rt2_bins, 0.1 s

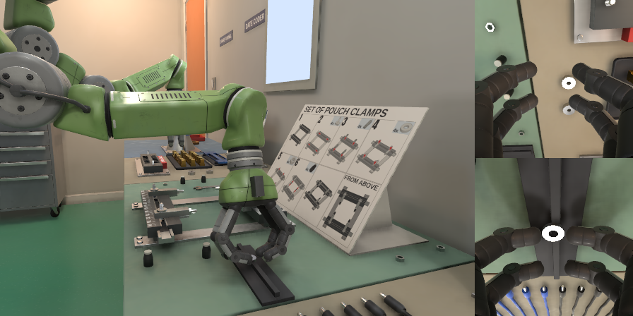R 446 -278 19, 0 -31 -95, 100 0 0, 20, tips 18 -18 131, 18 18 131, -18 18 131, -18 -18 131. L 428 413 128, 0 -1 -100, 9 100 -1, 33, tips 18 25 147, 18 -24 147, -18 -24 146, -18 25 147. Base. Camera 261 -711 273, 33 93 -18, 94 -33 1

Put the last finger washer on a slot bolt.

0 128 128 128 128 128 128 227 128 128 128 128 127 128 128 127 128 128 129 128 128 128 128 128 128 128 186 128 128 128 128 128 128 128 128 128 128 128 128 128 128 128
